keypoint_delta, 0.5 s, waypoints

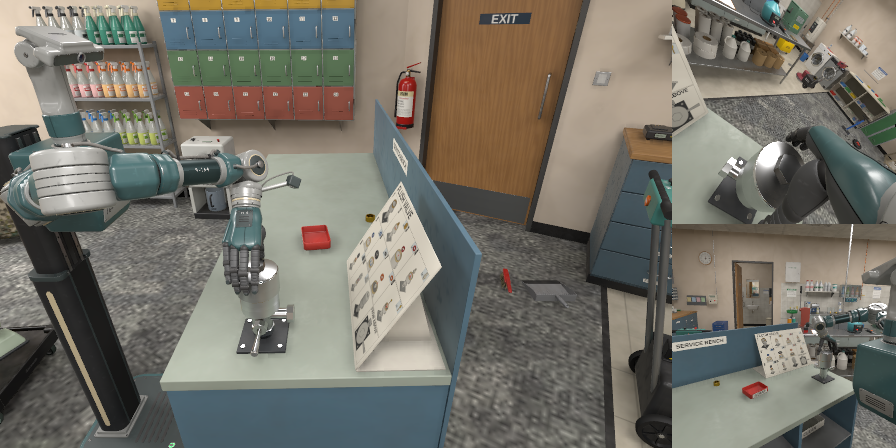R -174 463 670, 1 100 0, 3 0 -100, 96, tips 16 -17 120, 21 111 122, 4 111 123, -13 112 119, -28 109 99. Base. Camera 648, 0 46 89, 100 1 0

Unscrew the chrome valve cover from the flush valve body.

R501500500580501466413498530t500502502i500495502m500497502r500496501l500494504
